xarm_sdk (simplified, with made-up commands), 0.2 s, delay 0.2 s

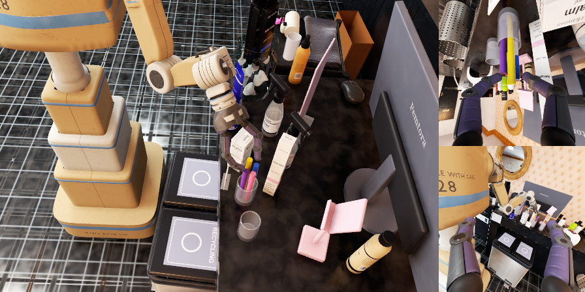R 329 -97 1250, -34 94 -7, 91 35 24, 126, tips 0 -74 146, 0 74 147. L 422 593 1057, 57 44 -69, -61 79 0, 36, tips 0 27 146, 0 -25 146. Camera 892 490 1760, -59 3 -81, -2 100 6
right.set_servo_cartesian([328.7, -96.9, 1250.3, 106.3, -75.6, -175.7])
right.set_gripper_position(850)
right.move_thumb(0.0, -74.4, 146.1)
right.move_index(0.0, 73.6, 146.7)
left.set_servo_cartesian([422.3, 592.8, 1056.6, 179.7, 46.1, -142.4])
left.set_gripper_position(240)
left.move_thumb(0.0, 26.7, 145.7)
left.move_index(0.0, -25.5, 146.4)

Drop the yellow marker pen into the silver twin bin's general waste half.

right.set_servo_cartesian([328.7, -96.8, 1250.3, 106.2, -75.6, -175.6])
left.set_servo_cartesian([422.2, 593.0, 1056.7, 179.7, 46.1, -142.3])
left.set_gripper_position(157)
left.move_thumb(0.0, 19.8, 145.6)
left.move_index(0.0, -19.9, 146.4)
